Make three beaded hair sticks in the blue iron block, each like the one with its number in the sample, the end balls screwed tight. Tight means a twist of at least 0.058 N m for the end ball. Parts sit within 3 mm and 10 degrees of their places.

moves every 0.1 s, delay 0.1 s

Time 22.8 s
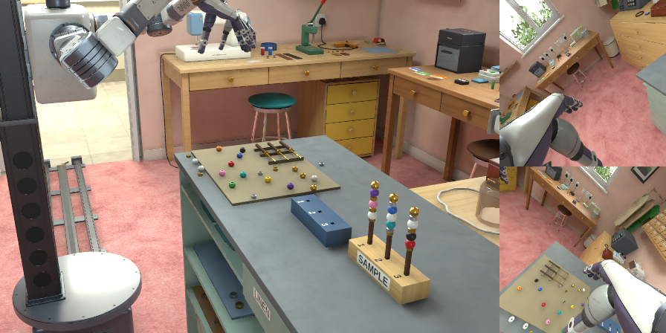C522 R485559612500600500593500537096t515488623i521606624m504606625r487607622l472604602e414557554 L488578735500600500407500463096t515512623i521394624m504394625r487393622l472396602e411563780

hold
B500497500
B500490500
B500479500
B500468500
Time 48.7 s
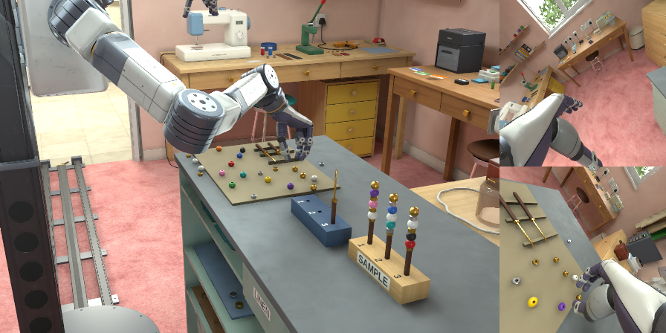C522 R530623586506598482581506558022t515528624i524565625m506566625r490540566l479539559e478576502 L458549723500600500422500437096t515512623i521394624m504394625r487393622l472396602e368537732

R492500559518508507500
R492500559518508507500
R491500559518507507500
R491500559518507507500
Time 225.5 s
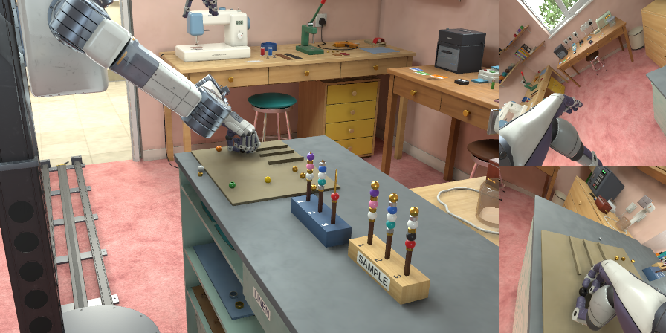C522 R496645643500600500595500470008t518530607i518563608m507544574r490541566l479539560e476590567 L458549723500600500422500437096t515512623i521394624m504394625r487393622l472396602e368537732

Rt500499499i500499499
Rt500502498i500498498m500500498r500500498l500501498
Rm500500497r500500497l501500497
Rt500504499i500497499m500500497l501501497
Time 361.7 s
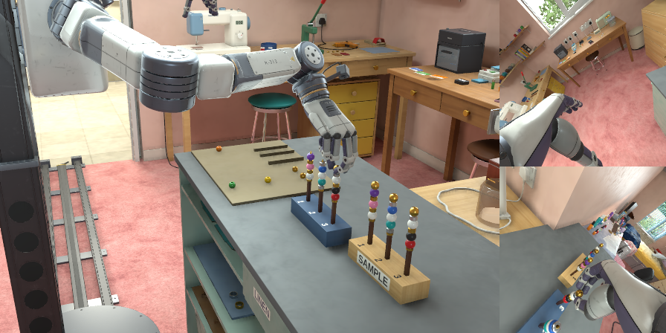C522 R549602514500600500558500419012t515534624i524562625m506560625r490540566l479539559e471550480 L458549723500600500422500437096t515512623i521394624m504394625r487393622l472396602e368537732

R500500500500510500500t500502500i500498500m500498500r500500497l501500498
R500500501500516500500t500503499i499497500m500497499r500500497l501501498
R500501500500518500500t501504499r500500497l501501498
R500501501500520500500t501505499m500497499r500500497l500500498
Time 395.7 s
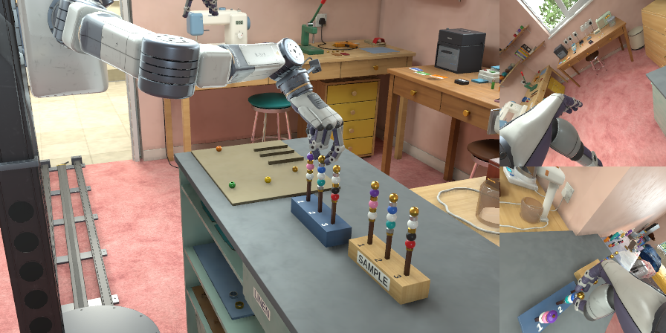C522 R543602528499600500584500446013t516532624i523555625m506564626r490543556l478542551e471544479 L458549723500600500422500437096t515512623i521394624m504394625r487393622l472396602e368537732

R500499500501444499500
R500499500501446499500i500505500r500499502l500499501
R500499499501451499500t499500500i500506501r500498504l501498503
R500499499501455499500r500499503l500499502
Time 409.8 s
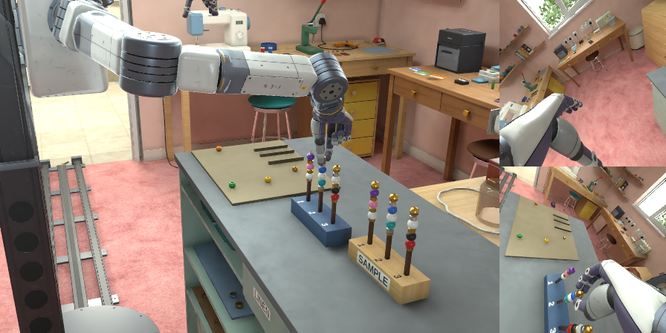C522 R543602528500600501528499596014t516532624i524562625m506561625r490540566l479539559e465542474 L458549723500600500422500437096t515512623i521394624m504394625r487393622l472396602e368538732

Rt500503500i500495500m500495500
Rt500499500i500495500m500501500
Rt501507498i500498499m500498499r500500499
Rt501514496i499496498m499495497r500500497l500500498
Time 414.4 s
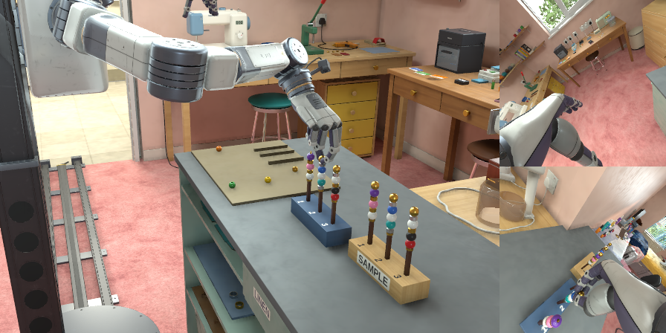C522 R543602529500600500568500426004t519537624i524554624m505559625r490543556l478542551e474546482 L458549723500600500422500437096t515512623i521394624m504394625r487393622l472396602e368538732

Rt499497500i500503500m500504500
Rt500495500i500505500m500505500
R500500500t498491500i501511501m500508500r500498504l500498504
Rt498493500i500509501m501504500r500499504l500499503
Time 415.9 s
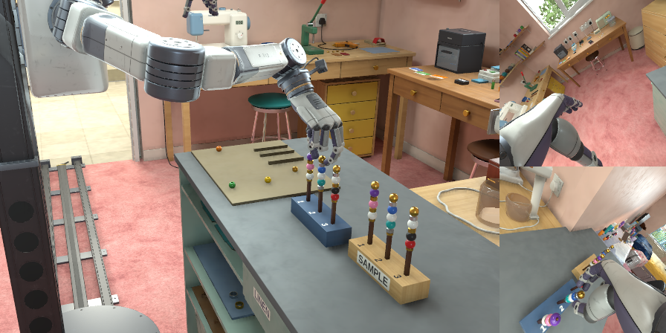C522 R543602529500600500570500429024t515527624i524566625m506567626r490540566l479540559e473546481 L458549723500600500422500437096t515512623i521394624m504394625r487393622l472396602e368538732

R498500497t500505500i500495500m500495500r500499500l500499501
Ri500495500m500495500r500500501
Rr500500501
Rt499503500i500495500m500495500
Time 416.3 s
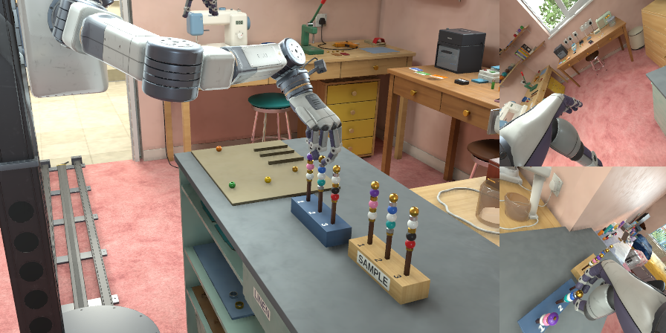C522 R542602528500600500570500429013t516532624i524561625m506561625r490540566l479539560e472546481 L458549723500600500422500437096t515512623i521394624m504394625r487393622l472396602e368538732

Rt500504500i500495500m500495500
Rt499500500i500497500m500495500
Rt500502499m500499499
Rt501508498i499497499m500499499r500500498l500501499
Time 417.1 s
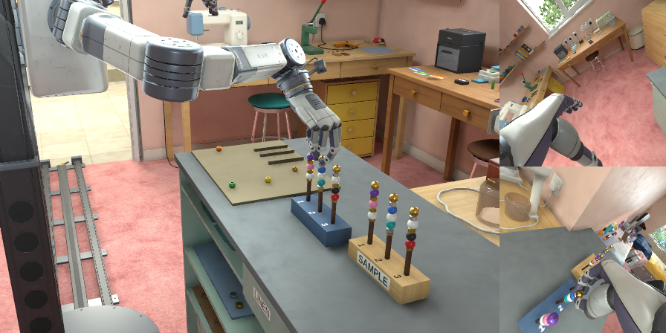C522 R542602528500600500570500429008t515535624i524558626m507558625r490540563l479539557e472546481 L458549723500600500422500437096t515512623i521394624m504394625r487393622l472396602e368538732

R501500501500513500500r500500497l500500498
R502500502500517500500m500494497r500500497l500500498
R501500502500519500500
R501500501500520500500r500501497l500501498
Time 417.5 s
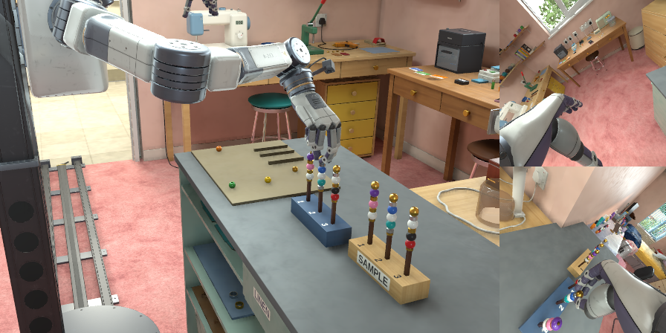C522 R543602528500600500556500417007t514534624i524557626m506557625r490540560l479539554e475547484 L458549723500600500422500437096t515512623i521394624m504394625r487393622l472396602e368538732

R500500501500521500500
R500500500500521500500e512503514
R500500500500520500500t504512497m500495498r499501499l500501498
R500500500500518500500
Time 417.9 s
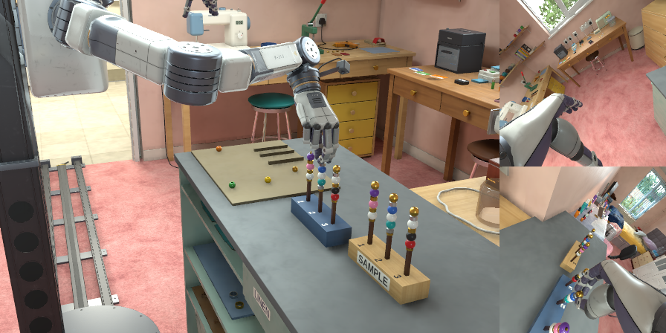C522 R543602528500600500532500405007t513535624i524556626m506557625r490541557l479540552e480549489 L458549723500600500422500437096t515512623i521394624m504394625r487393622l472396602e368537732

R500500500500513500500
R500501500500507500500t506511496r500501499l500501500
Rt503506499i499497499m500497499
Rt501500500i500501500m500499500r500499500l500499500
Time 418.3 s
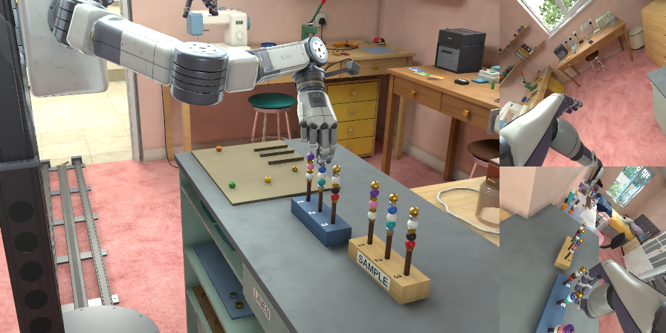C522 R543602528500600500518500402007t513535624i524556626m506558625r490542556l478542551e482550492 L458549723500600500422500437096t515512623i521394624m504394625r487393622l472396602e368537732

Rt500498500i500502500m500502500r500499501l500499500
Rt500496500i500504500m500504500
Rt501492500i500510500m500509500r500500502l501500501
Rt502493500i499510500m500507500r500498503l501498503
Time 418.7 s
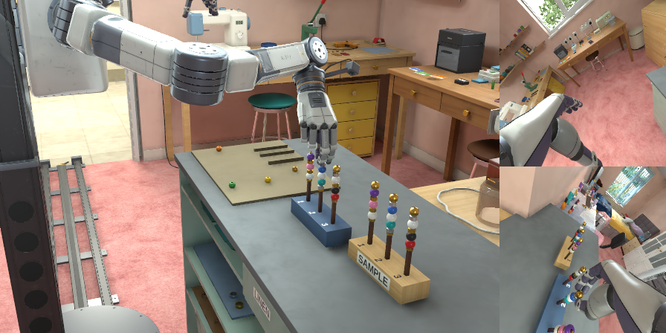C522 R543602528500600500518500402014t512531624i524559626m506561626r490541557l478541551e482550493 L458549723500600500422500437096t515512623i521394624m504394625r487393622l472396602e368537732

Rt502497500i499506500r500499506l501499505
Rr500500504
Rt501501500i500499500r500500503l500500502
Rr500500502l500500502
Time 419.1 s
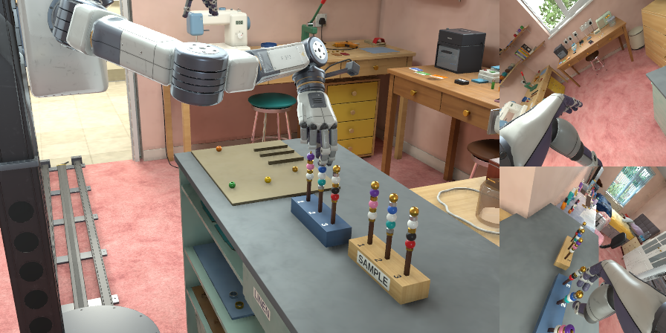C522 R543602528500600500518500402025t514526624i524567626m507567626r490540562l479540556e482550493 L458549723500600500422500437096t515512623i521394624m504394625r487393622l472396602e368537732

Rr500500502
Rr500500502
Rr500500502l500500502
R500498500
R500493500
R500486501t500499500i500501500m500501500l501500501
R500479504500497500500
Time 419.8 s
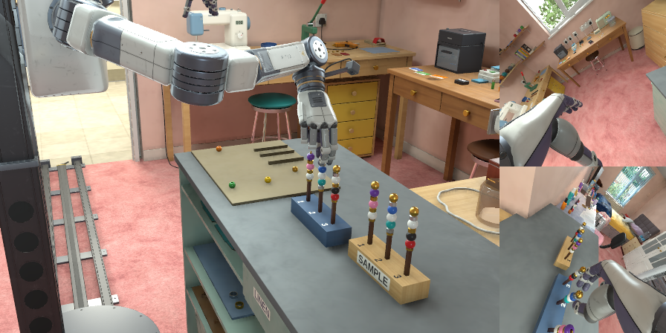C522 R543602528500600500518500402024t515527624i524566626m507567626r490540566l478539559e482550492 L458549723500600500422500437096t515512623i521394624m504394625r487393622l472396602e368537732

R499476509500492500500
R498483515500486500500
R498492520500481500500
R498499522500478501500
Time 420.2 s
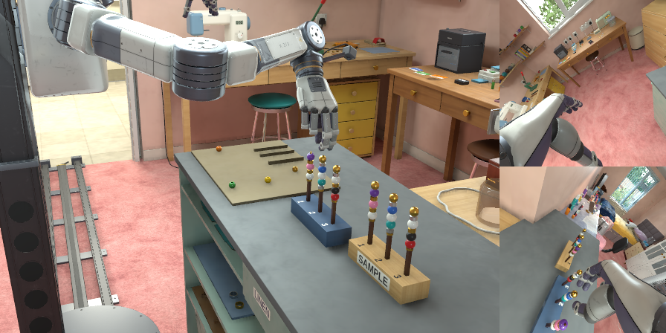C522 R543594531501600500527500404026t514526624i524567626m507568626r490540566l479539560e483548492 L458549723500600500422500437096t515512623i521394624m504394625r487393622l472396602e368537732

R498500523500478501500e500496499
R498500523500478500500
R498500523500478499500
R498501523500478500500
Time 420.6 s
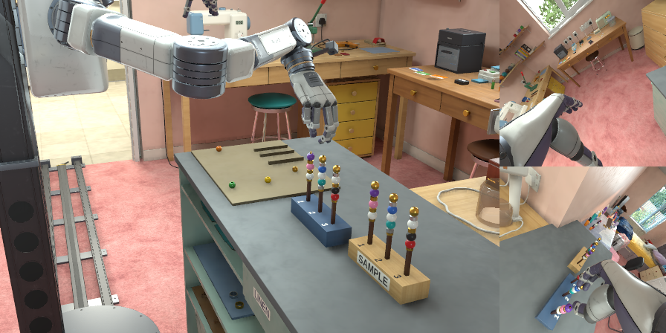C522 R542594540500600500553500415026t514526624i524567626m507568626r490540566l479539560e483547492 L458549723500600500422500437096t515512623i521394624m504394625r487393622l472396602e368537732

R497504523500478500500
R498506523500478500500
R498508523500478500500
R498510523500478500500
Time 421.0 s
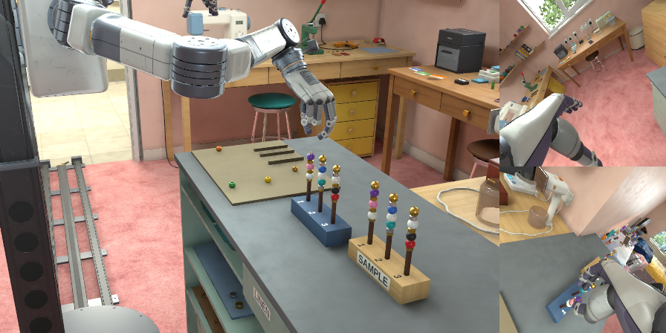C522 R541594547500600500572500431026t514526624i524567626m507568626r490540566l479539560e482547492 L458549723500600500422500437096t515512623i521394624m504394625r487393622l472396602e368537732

R497511523501478500500
R497512523501478500500
R498512523501478500500e500499500
R498513523500478500500
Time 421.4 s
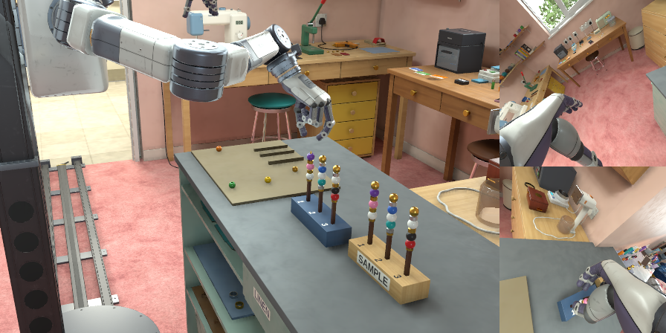C522 R539599557500600500591500458026t514526624i524567626m507568626r490540566l479539560e482548492 L458549723500600500422500437096t515512623i521394624m504394625r487393622l472396602e368537732

R498512523500478500500
R498513523500479500500
R498512523501479500500
R498513523501478500500
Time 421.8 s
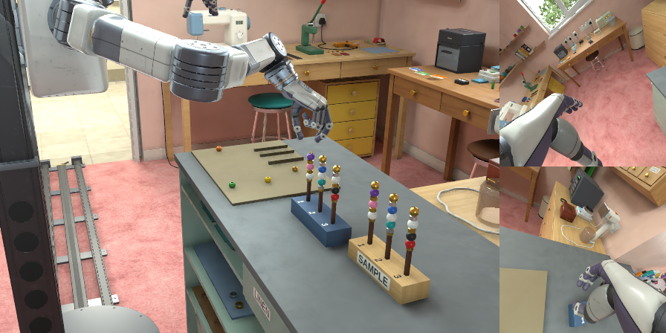C522 R539603566500600499599500485026t514526624i524567626m507568626r490540566l479539560e482549492 L458549723500600500422500437096t515512623i521394624m504394625r487393622l472396602e368538732

R498512523500478499500
R498513523500478499500
R498512523500478500500
R498512522501478500500
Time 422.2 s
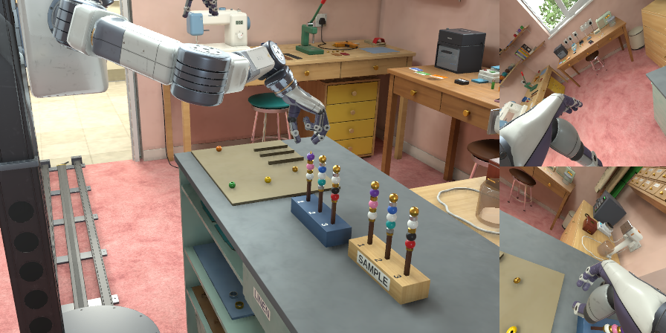C522 R538608575500600499599500514026t514526624i524567626m507568626r490540566l479539560e483551494 L458549723500600500422500437096t515512623i521394624m504394625r487393622l472396602e368538732

R498512523501478500500
R497513523501478500500
R497513523500478500500e506501509
R498513522500479500500
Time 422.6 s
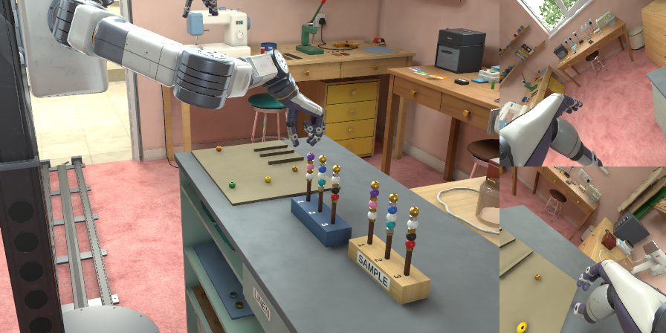C522 R537613583500600500591500542026t514526624i524567626m507568626r490540566l479539560e484553496 L458549723500600500422500437096t515512623i521394624m504394625r487393622l472396602e368538732

R498512523500479500500
R498512523501478500500
R498512523501478500500
R499512523500478500500
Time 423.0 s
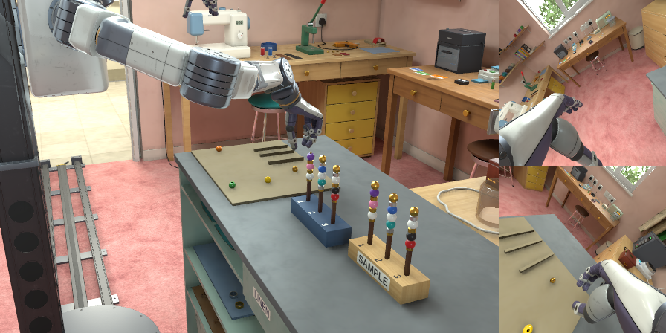C522 R536617591500600499578501562026t514526624i524567626m507568626r490540566l479539560e487554500 L458549723500600500422500437096t515512623i521394624m504394625r487393622l472396602e368537732

R498512523500478499500
R498513523500479499500
R498515522501479500500
R498521518500483500500
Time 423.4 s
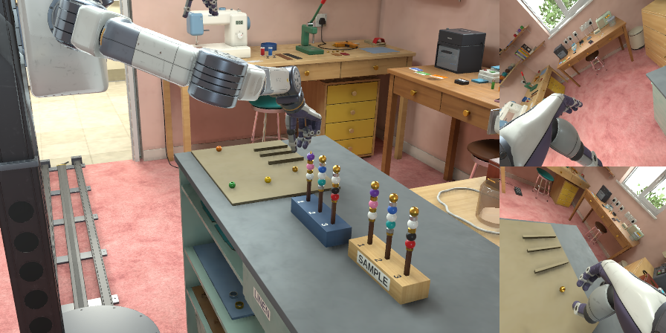C522 R535622601500600500554500584026t514526624i524567626m507568626r490540566l479539560e490555506 L458549723500600500422500437096t515512623i521394624m504394625r487393622l472396602e368537732

R499526512500488500500
R499526507500493500500e503508512
R500521503e501507507
R500511500
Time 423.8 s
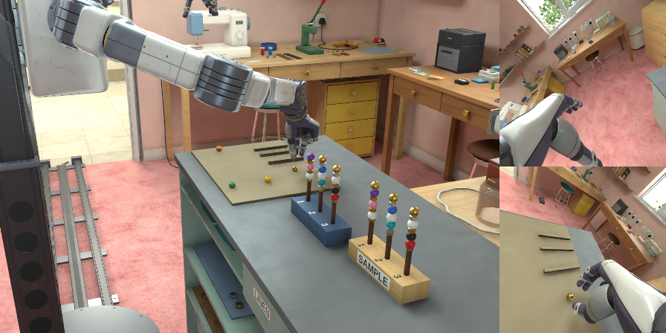C522 R534631606500600500538500592026t514526624i524567626m507568626r490540566l479539560e492559513 L458549723500600500422500437096t515512623i521394624m504394625r487393622l472396602e368537732

hold
R500500500
hold
hold
R500504500
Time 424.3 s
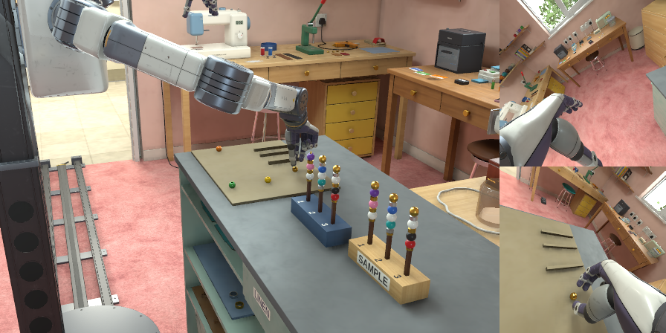C522 R534634606500600500538500593026t514526624i524567626m507568626r490540566l479539560e492560514 L458549723500600500422500437096t515512623i521394624m504394625r487393622l472396602e368538732

R499508500
R499511500
R500512500
R500511500
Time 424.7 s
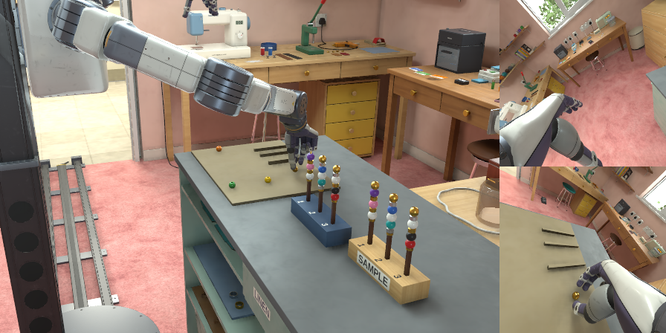C522 R534637606500600500538500593026t514526624i524567626m507568626r490540566l479539560e491561514 L458549723500600500422500437096t515512623i521394624m504394625r487393622l472396602e368538732

R500510500
R500506500
hold
hold
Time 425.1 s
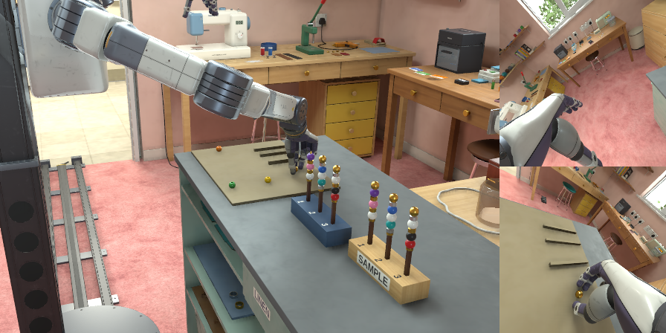C522 R534640606500600500538500593026t515526624i524567626m507568626r490540566l479539560e491563515 L458549723500600500422500437096t515512623i521394624m504394625r487393622l472396602e368538732

Rt501506500i500494500m500494500
hold
Ri500494500m500494500
Rt500505500i500494500m500494500
Rt500505500i500494500m500494500
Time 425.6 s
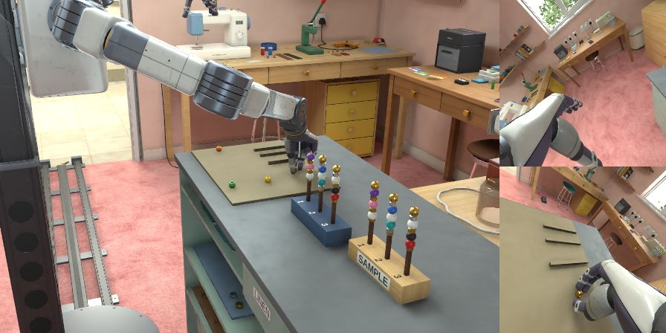C522 R534640606500600500538500593016t515530625i524562626m507562626r490540566l479539560e491563515 L458549723500600500422500437096t515512623i521394624m504394625r487393622l472396602e368538732

Rt500506500i500493500m500494500
Rt500502499i500493499m500494499
Rt500506498i499497498m500498498
Rt501510497i499497498m499497498r500500497l500500498
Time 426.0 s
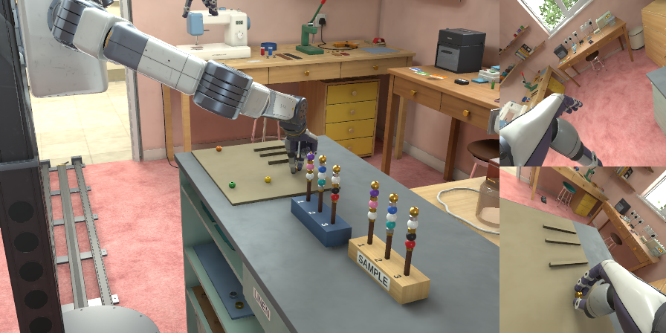C522 R534640606500600500538500593010t515532625i524557626m507557626r490540566l479539560e491563515 L458549723500600500422500437096t515512623i521394624m504394625r487393622l472396602e368538732

hold
Rr500500497l501500497
Ri499496499r500500497
Rr500500497l500500498
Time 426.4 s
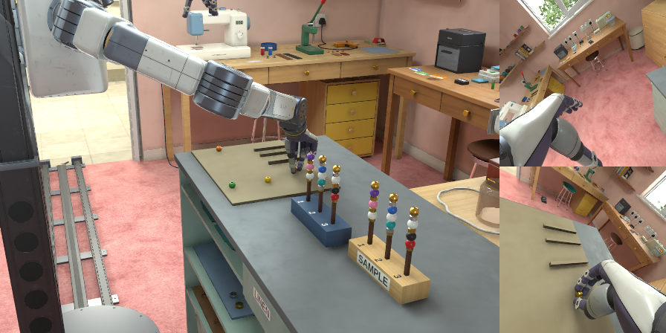C522 R534640606500600500538500593008t515533625i524556626m506556625r490540563l479539557e491563515 L458549723500600500422500437096t515512623i521394624m504394625r487393622l472396602e368538732

Rr500500497l500500498
hold
Rr500501498l500501498
R500499501
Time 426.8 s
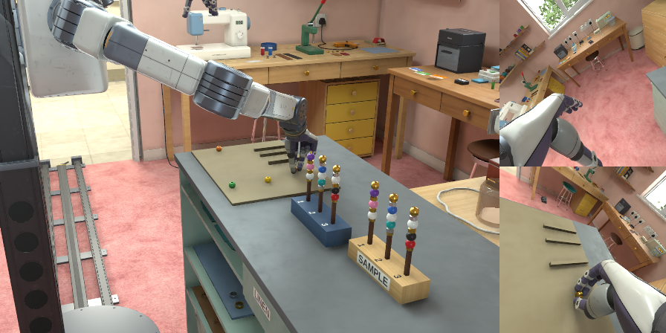C522 R534640606500600500538500593008t515533625i524556626m506556625r490540560l479539555e491563515 L458549723500600500422500437096t515512623i521394624m504394625r487393622l472396602e368538732

R500495501
R500487500r500501499l500501498
R501477499
R501469492500499500500
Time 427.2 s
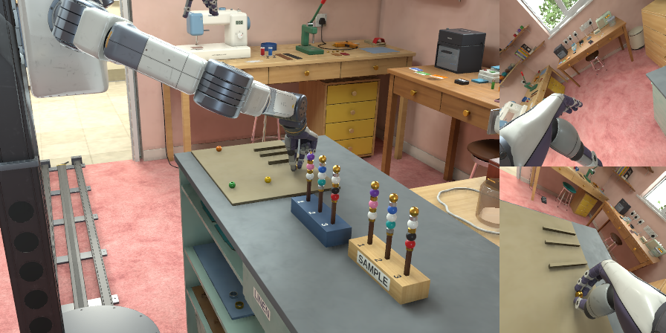C522 R533637606500600500538500593008t515533625i524557626m506556625r490541558l478541553e491562515 L458549723500600500422500437096t515512623i521394624m504394625r487393622l472396602e368538732

R501463479500498500500i499495498r499501499
R501462465500497500500e491477468
R502465455500496500500
R502468450500496500500
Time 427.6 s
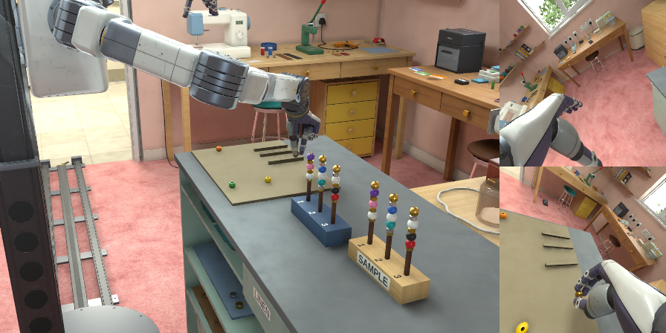C522 R534624598500600500535500594008t515533625i524556626m506556625r490542557l478541552e490556507 L458549723500600500422500437096t515512623i521394624m504394625r487393622l472396602e368538732

R502470449500495500500
R502469449500495501500
R502469449500495501500
R502469450500496501500
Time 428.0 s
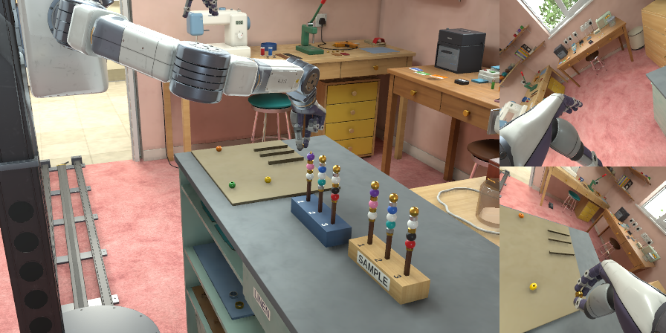C522 R535612578500600500529500596008t515533625i524556626m506556625r490542557l478541552e483549493 L458549723500600500422500437096t515512623i521394624m504394625r487393622l472396602e368538732

R502469450500496500500
R502470450500496500500
R502470449499495500500e479484479
R502472451499496501500
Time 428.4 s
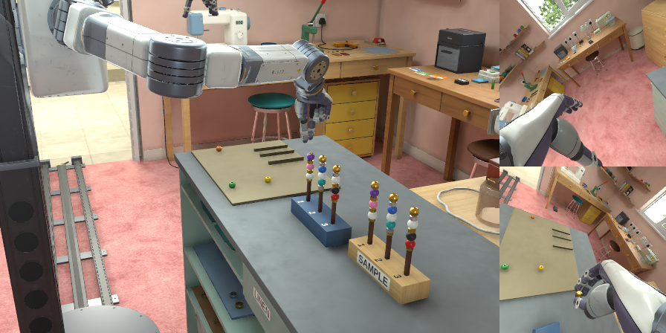C522 R537600559501600501524499597008t515533625i524556626m506556625r490542557l478541552e474544482 L458549723500600500422500437096t515512623i521394624m504394625r487393622l472396602e368538732

R502474455500496501500
R501485465500497501500
R501499476
R501510487
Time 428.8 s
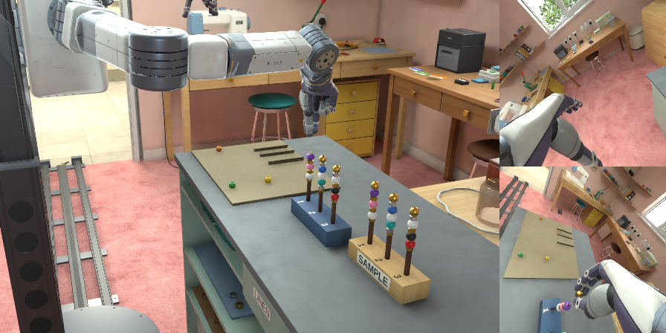C522 R537592544500600500519500598008t515533625i524556626m506556625r490542557l478541552e468540476 L458549723500600500422500437096t515512623i521394624m504394625r487393622l472396602e368538732

R500515494500499500500
R500512498
R500507500
hold
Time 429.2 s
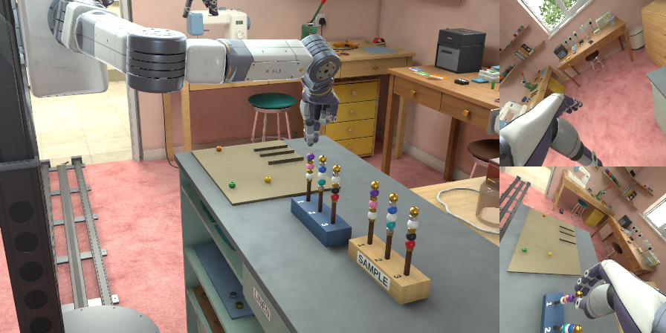C522 R537597541500600500518500598008t515533625i524556626m506556625r490542557l478541552e467541475 L458549723500600500422500437096t515512623i521394624m504394625r487393622l472396602e368538732

hold
R500500500
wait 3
R500501500
R501502500
R502504500
R502505500
